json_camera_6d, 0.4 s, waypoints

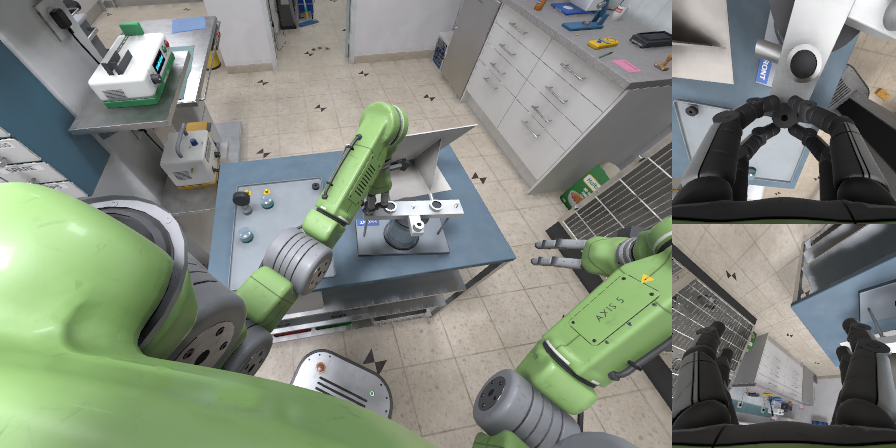R 504 83 527, 30 22 93, -89 -27 36, 126, tips 18 -74 147, 18 74 147, -18 74 147, -18 -74 147. L 94 -56 715, 0 55 84, 32 79 -52, 8, tips 19 12 147, 18 -13 147, -18 -12 147, -18 13 147. Base. Head 23 57. Camera 769, 0 -54 -84
{"right": {"position": [0.504, 0.083, 0.527], "rotation": [-0.329, 0.937, -0.116, -0.895, -0.270, 0.355], "gripper": 0.126, "thumb": [0.018, -0.074, 0.147], "index": [0.018, 0.074, 0.147], "middle": [-0.018, 0.074, 0.147], "ring": [-0.018, -0.074, 0.147]}, "left": {"position": [0.094, -0.056, 0.715], "rotation": [0.948, -0.267, 0.171, 0.317, 0.795, -0.518], "gripper": 0.008, "thumb": [0.019, 0.012, 0.147], "index": [0.018, -0.013, 0.147], "middle": [-0.018, -0.012, 0.147], "ring": [-0.018, 0.013, 0.147]}, "base": [0.000, 0.000, 0.000], "head": [0.406, 0.998]}

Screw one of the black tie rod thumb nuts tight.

{"right": {"position": [0.503, 0.083, 0.526], "rotation": [-0.329, 0.937, -0.116, -0.895, -0.270, 0.355], "gripper": 0.126, "thumb": [0.018, -0.074, 0.147], "index": [0.018, 0.074, 0.147], "middle": [-0.018, 0.074, 0.147], "ring": [-0.018, -0.074, 0.147]}, "left": {"position": [0.094, -0.056, 0.716], "rotation": [0.949, -0.267, 0.170, 0.316, 0.795, -0.518], "gripper": 0.000, "thumb": [0.019, 0.007, 0.145], "index": [0.018, -0.006, 0.145], "middle": [-0.018, -0.006, 0.145], "ring": [-0.018, 0.008, 0.145]}, "base": [0.000, 0.000, 0.000], "head": [0.404, 0.998]}
